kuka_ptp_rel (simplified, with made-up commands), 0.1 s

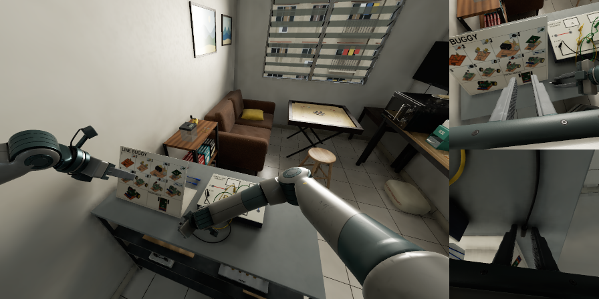R joints 68 9 -113 93 -151 44 -115, 576 147 17, 38 46 -80, -77 64 0, 28. L joints 79 69 -73 126 74 -67 -150, 597 303 348, 50 -27 -82, -48 -88 0, 28. Torso joints 847. Base. Camera 143 -6 768, 81 -8 -59, -10 -99 0

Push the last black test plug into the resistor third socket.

R: PTP_REL {A1 0.04, A2 -0.02, A3 -0.05, A4 -0.03, A5 0.14, A6 -0.03, A7 -0.06}
R: GRIP(0.0)
